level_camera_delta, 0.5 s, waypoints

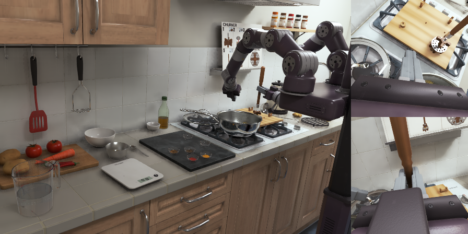R 530 349 1858, -53 -16 83, 84 0 54, 15. L 370 408 1810, 33 68 66, 90 -1 -44, 0. Base. Camera 603, 2 29 96, 100 -6 0

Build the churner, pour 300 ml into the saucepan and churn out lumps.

R501505499500500500492 L500500500500500500500 B500500500
